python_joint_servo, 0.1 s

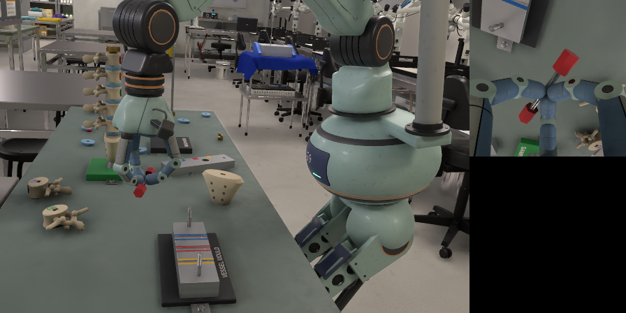R joints -34 45 73 -7 53 48, 486 346 94, 0 0 -100, 98 -18 0, 3, tips 0 -12 133, 7 5 133, -7 4 133. Torso joints 243. Base. Camera 492 1058 378, -20 -93 -31, -98 19 8
arm.servo_j([-0.597, 0.793, 1.281, -0.117, 0.933, 0.843])
arm.gripper.move(0.003)
arm.move_thumb(0.000, -0.012, 0.133)
arm.move_index(0.007, 0.005, 0.133)
arm.move_middle(-0.007, 0.004, 0.133)
torso.move(0.243)
base.move(0.000, 0.000, 0.000)

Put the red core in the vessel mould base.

arm.servo_j([-0.598, 0.791, 1.283, -0.117, 0.932, 0.844])
arm.gripper.move(0.000)
arm.move_thumb(0.000, -0.009, 0.130)
arm.move_index(0.003, 0.002, 0.129)
arm.move_middle(-0.003, 0.002, 0.129)
base.move(0.009, 0.018, 0.005)
